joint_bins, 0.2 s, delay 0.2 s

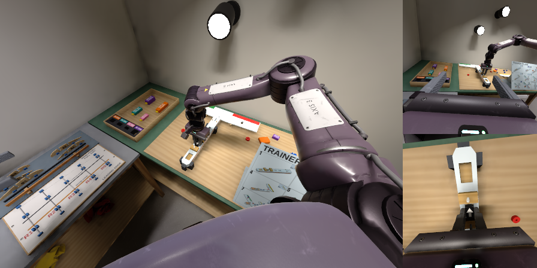R joints 99 27 -120 86 -65 9 -161, 524 -153 80, 0 0 -100, 77 64 0, 19. L joints -32 66 44 93 -61 60 -136, 449 398 328, 48 -88 -7, -87 -48 11, 110. Torso joints 751. Base. Head -20 50. Camera 127 -24 657, 60 -22 -77, -35 -94 0

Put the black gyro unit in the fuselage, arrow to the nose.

127 128 128 128 129 127 128 23 128 128 128 128 128 128 128 255 128 128 128 128 128 128
